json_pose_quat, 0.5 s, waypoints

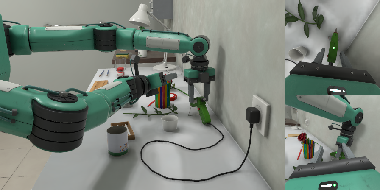R 698 201 181, 68 74 -3, 69 -62 37, 64. L 826 241 83, 0 0 -100, 95 30 0, 52. Base. Camera 636 -801 438, -3 95 -30, 100 2 -4
{"right": {"position": [0.698, 0.201, 0.181], "rotation": [0.155, -0.590, -0.406, -0.681], "gripper": 0.064}, "left": {"position": [0.826, 0.241, 0.083], "rotation": [0.001, 0.593, 0.806, 0.001], "gripper": 0.052}, "base": [0.000, 0.000, 0.000]}

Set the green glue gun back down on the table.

{"left": {"position": [0.825, 0.242, 0.173], "rotation": [0.002, 0.592, 0.806, 0.000]}}
